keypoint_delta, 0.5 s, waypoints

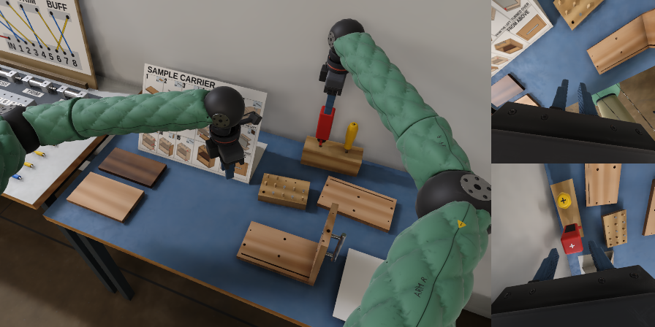R 248 676 805, -1 100 -1, -33 -1 -95, 58. L -46 698 569, 0 100 0, 39 0 -92, 20. Base. Camera 931, 0 76 65, 100 0 0

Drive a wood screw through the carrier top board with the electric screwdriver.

R498537501499500501503501500 L500500500 B500500500
